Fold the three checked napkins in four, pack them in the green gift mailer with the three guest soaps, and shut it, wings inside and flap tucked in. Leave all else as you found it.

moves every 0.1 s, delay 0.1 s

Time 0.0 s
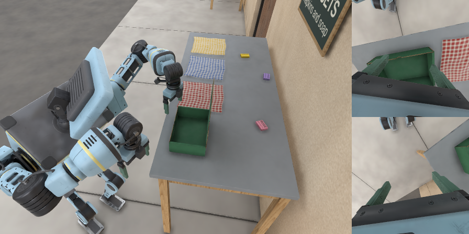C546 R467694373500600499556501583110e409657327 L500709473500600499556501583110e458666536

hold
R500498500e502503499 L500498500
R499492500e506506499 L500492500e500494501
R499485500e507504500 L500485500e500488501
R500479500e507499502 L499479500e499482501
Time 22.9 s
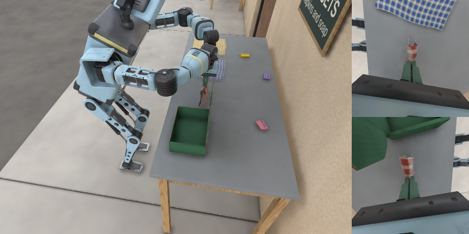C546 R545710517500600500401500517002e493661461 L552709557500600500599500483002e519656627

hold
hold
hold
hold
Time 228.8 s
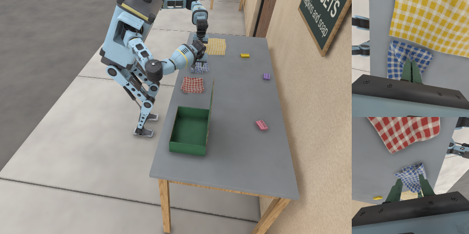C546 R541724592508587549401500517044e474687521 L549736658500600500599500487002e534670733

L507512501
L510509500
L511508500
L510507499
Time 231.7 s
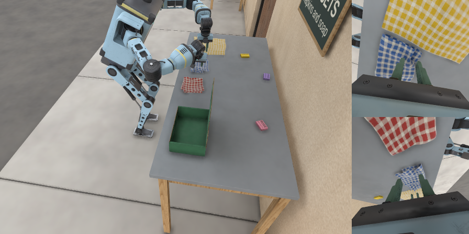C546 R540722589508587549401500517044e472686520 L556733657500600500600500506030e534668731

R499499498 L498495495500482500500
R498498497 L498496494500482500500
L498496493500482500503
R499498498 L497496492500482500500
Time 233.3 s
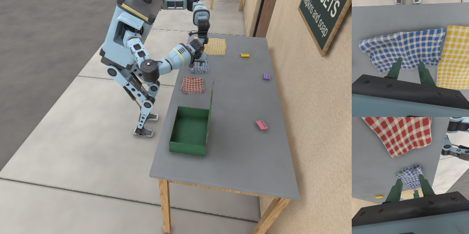C546 R538719585508587549401500517044e469684518 L548728639500600500539500592043e536666715

R500499499 L493500484500483500500
L495500490499490500500
hold
L500500500500500500500
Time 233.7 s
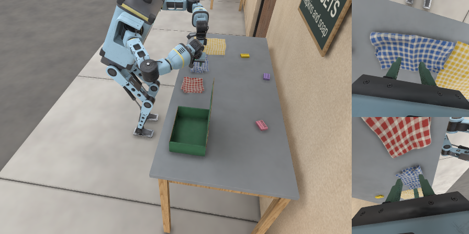C546 R538719585508587549401500517044e468684518 L546728633500600500517500599046e536666709

hold
L501500499
L503501497
R499500499 L504502493500502500496
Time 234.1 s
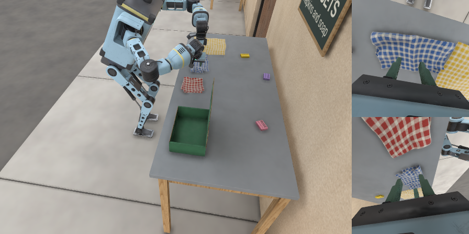C546 R538719585508587549401500517044e468684518 L546728633500600500517500599046e536666709

R499500498 L508504487500504500500
R498499497 L512506481500505500497
R498499496 L514508478500506500500e495503474
R498499495 L515509477500507500497
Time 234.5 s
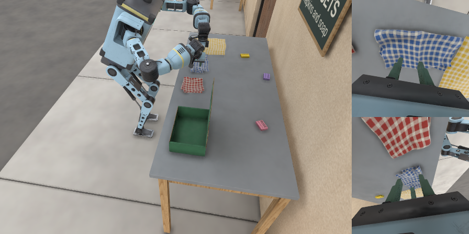C546 R537719584508587549401500517044e468684517 L549729627500600500522500598039e535668703

R498499495 L514509478500507499500
R498499495 L512510480500507499496
R498498495 L511510483500507500500
R498498496 L509510487500507500500
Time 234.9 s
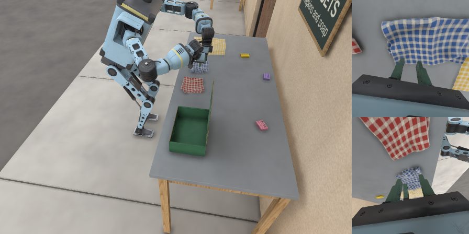C546 R536718582508587549401500517044e466683516 L556733617500600500532500595032e532670690

R498498496 L505510491499506499500
R497498496 L503510495499505499500
R497499495 L502510498500503500500
R498499495 L501511499500501500497
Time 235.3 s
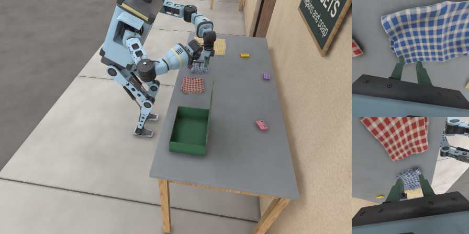C546 R535717580508587549401500517044e464682516 L558738613500600500541500591032e529674684

R498499495 L500512499
R498499496 L500511500
R498498496 L500510500
R498498497 L500509500
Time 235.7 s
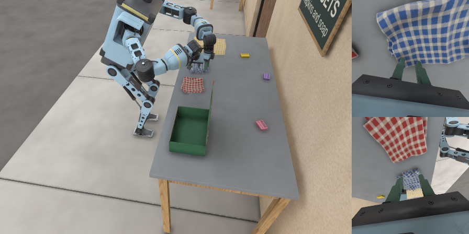C546 R534717578508587549401500517044e463682515 L559743613500600500541500591029e528677683

R499499498 L500507500
R500500499 L500504500
R500500499
hold
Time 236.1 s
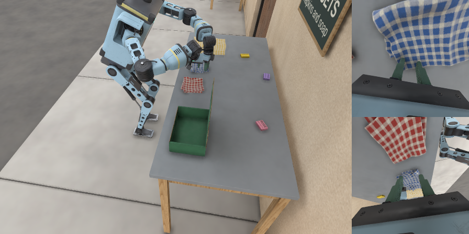C546 R534716577508587549401500517044e462682514 L559745613500600499541501591029e528678683

hold
hold
L501503500501500500495
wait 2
L500503501
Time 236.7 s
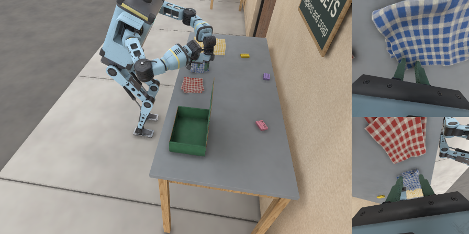C546 R534716577508587549401500517044e462681514 L559745612500600500542500591024e528678682

L500503501500500500495
hold
hold
hold
L501503501500500499495
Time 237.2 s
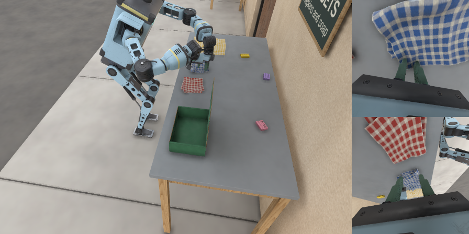C546 R534716577508587549401500517044e462681514 L559745612499600500542501591020e528678683

hold
L501503501501499500500
hold
L500503501501500500495
